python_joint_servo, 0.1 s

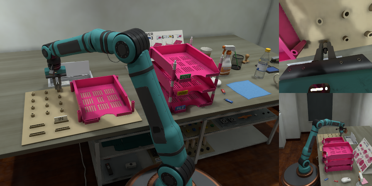R joints -28 22 88 0 69 35, 769 371 42, 0 0 -100, 12 99 0, 14. Camera -483 514 734, 75 -41 -52, -46 -89 4
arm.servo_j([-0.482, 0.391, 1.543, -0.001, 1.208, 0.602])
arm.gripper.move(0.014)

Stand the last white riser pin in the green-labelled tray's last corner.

arm.servo_j([-0.482, 0.386, 1.532, -0.001, 1.223, 0.602])
arm.gripper.move(0.000)
